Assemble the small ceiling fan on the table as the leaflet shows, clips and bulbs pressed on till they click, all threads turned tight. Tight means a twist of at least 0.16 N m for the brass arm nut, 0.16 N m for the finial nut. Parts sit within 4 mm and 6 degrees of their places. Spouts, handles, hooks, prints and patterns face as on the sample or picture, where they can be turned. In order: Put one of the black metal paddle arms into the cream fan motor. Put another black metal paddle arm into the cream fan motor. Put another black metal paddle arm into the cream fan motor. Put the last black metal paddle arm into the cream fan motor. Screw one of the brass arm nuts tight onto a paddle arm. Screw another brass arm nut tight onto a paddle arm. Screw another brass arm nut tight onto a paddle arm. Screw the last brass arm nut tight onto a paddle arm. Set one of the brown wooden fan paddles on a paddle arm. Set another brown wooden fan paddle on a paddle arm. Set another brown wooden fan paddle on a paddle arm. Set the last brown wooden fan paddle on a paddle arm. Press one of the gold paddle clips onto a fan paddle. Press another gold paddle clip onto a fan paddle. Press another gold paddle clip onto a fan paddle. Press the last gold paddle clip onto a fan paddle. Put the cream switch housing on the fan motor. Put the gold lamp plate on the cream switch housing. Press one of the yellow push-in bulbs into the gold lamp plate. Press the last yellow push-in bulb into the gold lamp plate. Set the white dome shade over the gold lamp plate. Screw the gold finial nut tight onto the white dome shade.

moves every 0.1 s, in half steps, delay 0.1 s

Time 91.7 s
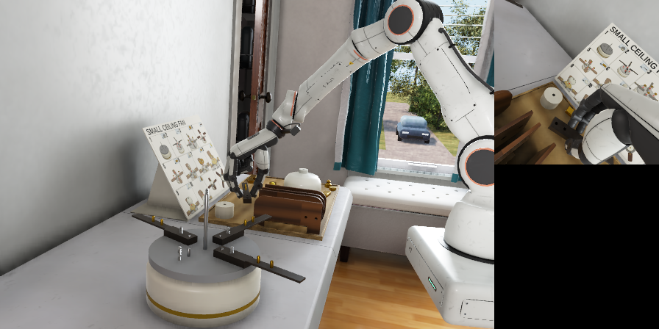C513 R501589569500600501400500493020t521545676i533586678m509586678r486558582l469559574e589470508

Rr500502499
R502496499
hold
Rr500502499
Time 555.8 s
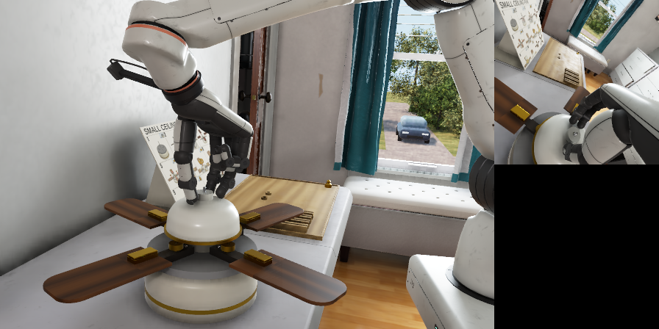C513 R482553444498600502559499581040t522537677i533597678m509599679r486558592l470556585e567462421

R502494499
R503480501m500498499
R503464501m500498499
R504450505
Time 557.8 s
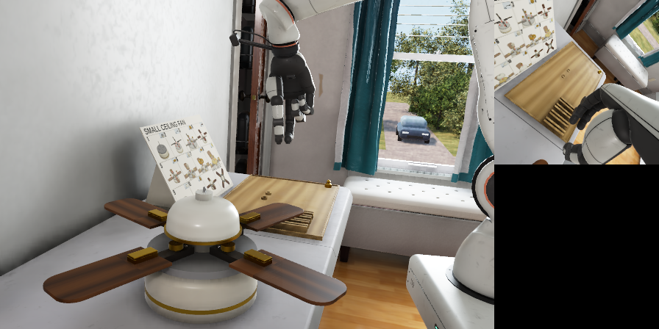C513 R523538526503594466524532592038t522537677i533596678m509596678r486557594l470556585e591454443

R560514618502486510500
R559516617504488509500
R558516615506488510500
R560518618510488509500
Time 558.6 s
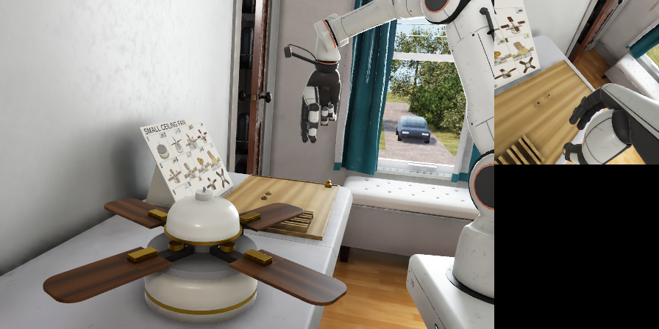C513 R548546576498596471501529596038t522537677i533596678m509596678r486557594l470556585e593463466

R557532613517494506500
R553536608519494503500
R553540608520494503500
R553548606520496501500
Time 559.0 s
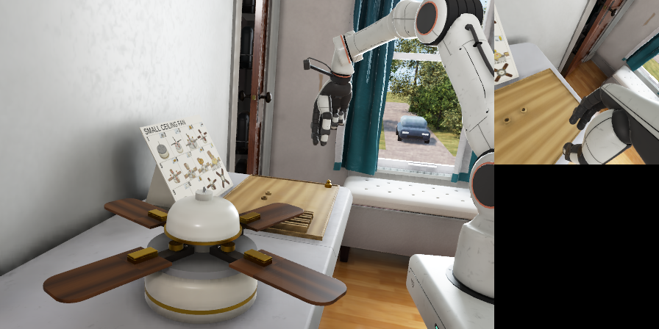C513 R561553601496598481494519598038t522537677i533596678m509596678r486557594l470556585e596471480

R551556602521498498500
R547566598521498498500
R544576590521498498500
R532582569516500498500
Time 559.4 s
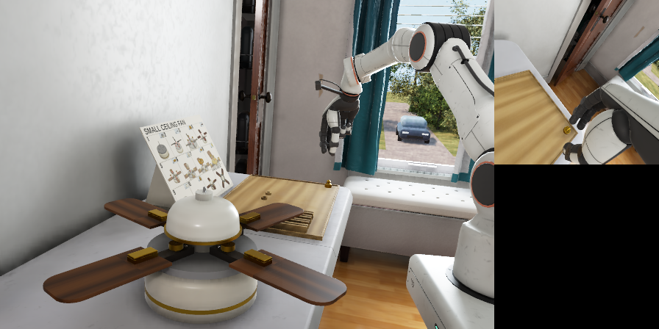C513 R573566624498600493491507599038t522537677i533596678m509596678r486557594l470556585e599484493

R520580546512502497500
R507562523510502498500
R501540508
R498520501
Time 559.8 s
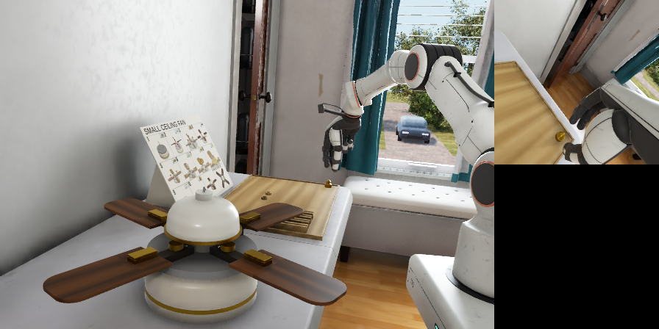C513 R577581633500600499492501600038t522537677i533596678m509596678r486557594l470556585e600494500

hold
hold
hold
hold
hold
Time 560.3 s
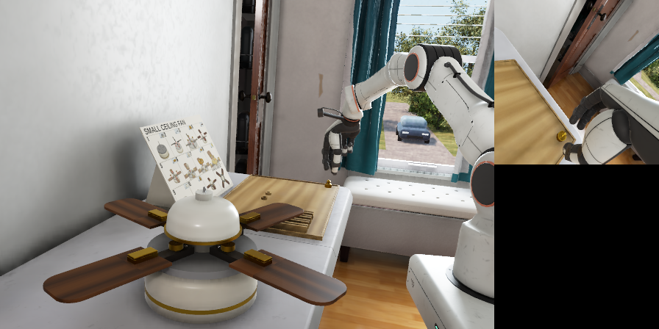C513 R577583633500600500492500600038t522537677i533596678m509596678r486557594l470556585e600495501

R499498496
R498498494
hold
R499498496
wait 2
R499490498500498500500t500505500i500495500m500495500
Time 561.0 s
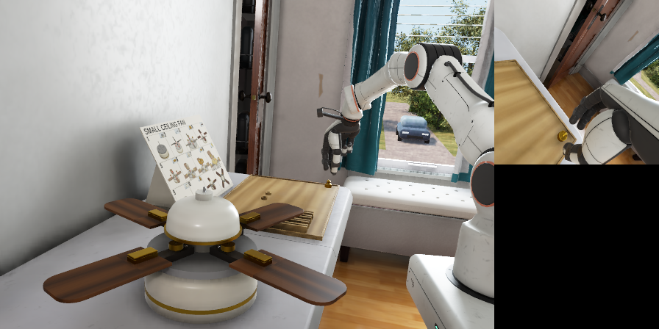C513 R577583633500600500492500600038t522537677i533596678m509596678r486557594l470556585e600494500

R497486499
R499494498i500495500m500495500
R499508496t500503499m500498499
Rt501514496i499493498m500493497r500501497l501500497
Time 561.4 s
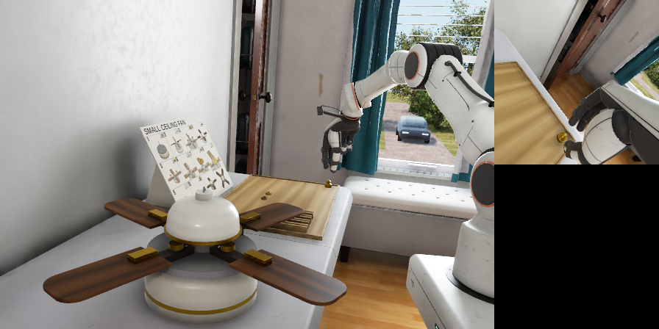C513 R576581633500600500491500600029t522541677i533592678m509591678r486557594l470556585e600494500

R499502498t500501500i500499500m500499500r499500500l501500500
Rt500508498i500495499m500496499r500500498l500500498
Rt499494502i501503501m500503502r500500502l500500502
R500500500
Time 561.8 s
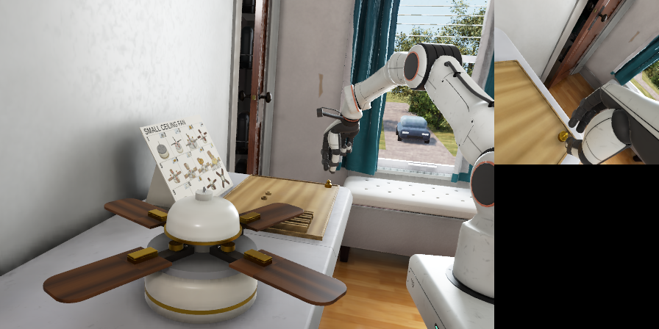C513 R576583633500600500491500600019t522547675i533588678m509588677r486557593l470556584e599494500

R498512507
R499528513i500501500
R499544513
R500548506500500500500
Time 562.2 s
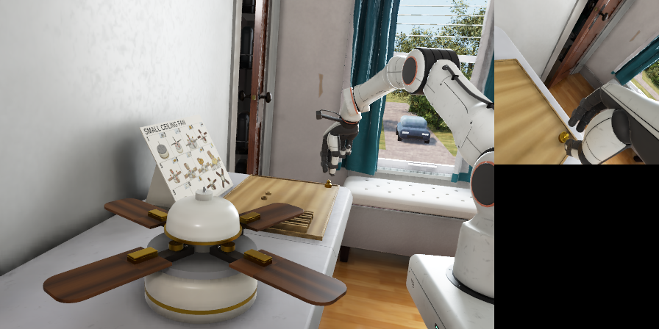C513 R576586634500600500491500600025t521544676i534590678m509590678r486557594l470556585e599498502

R500540500
R500524500
R499510498
hold
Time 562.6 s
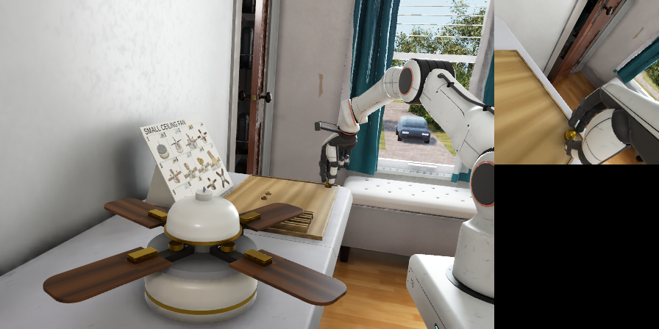C513 R576595635500600500491500600025t521544676i534590678m509590678r486557594l470556585e599502504

hold
hold
Rt500502500i500498500m500497500
Rt500508500i500492500m500495500
Rt500509500i500490500m500495500
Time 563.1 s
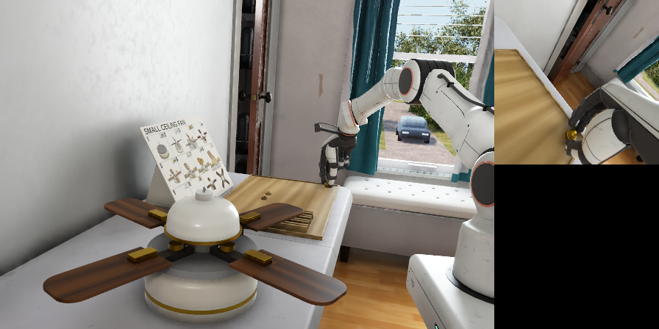C513 R576595635500600500491500600024t521544676i534589678m509589678r486557594l470556585e599502504

Rt500504500i500495500m500495500
Rt500503500i500496500m500495500
Rt500501499i500499499m500499499
Rt501506498i499497499m500498498r500500497l500500498
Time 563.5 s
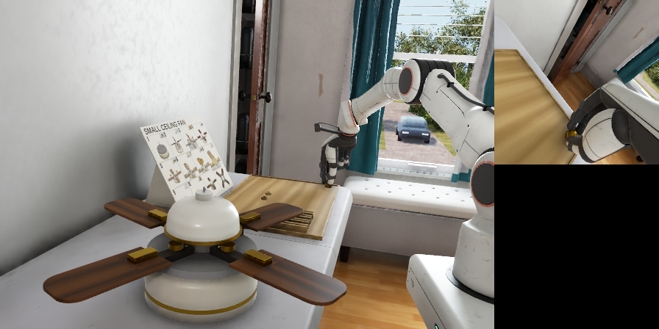C513 R576595635500600500491500600011t521550677i534581678m509583678r486557594l470556585e599502504

Rt501508498i499497499m500498498r500500496l501500496
Rt501508498m500496498r500500496
Rt500505499r500500496l501501496
Rr500500496l501501496
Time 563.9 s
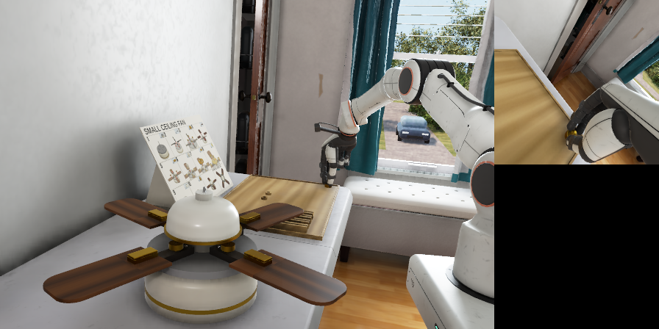C513 R576595635500600500491500600008t522552676i533580678m509584678r486557590l470556582e599502504

Rr500500496
R499496498t500506498i500497499m499496499r500501496l500501497
R499488498r499501496l500501497
R500474500
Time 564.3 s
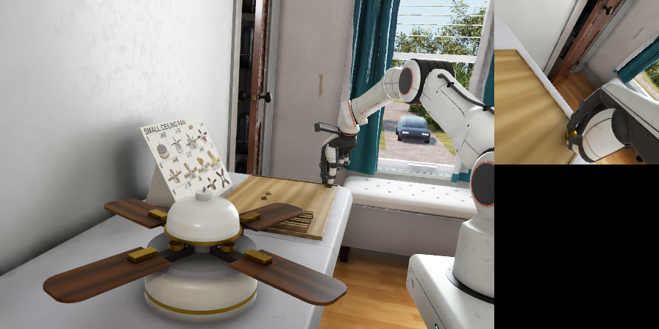C513 R576595635500600500491500600008t521552676i533579678m509583678r486557586l470557577e599502504

R502456499i499497499r499501496l500501497
R501446497
R499450498
R499464498m500496498r500502498l500501498
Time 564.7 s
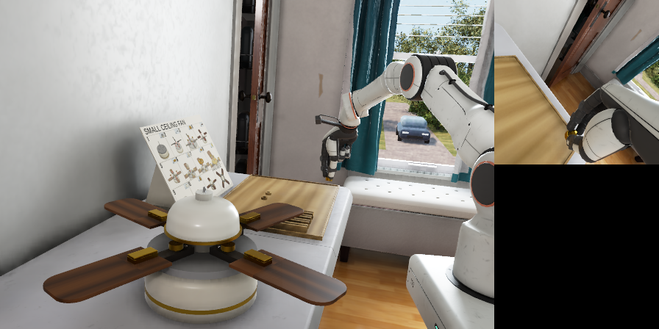C513 R576587635500600500491500600007t521553676i534579677m508583678r486558581l469559574e599499503

R499482498
hold
hold
R501498497
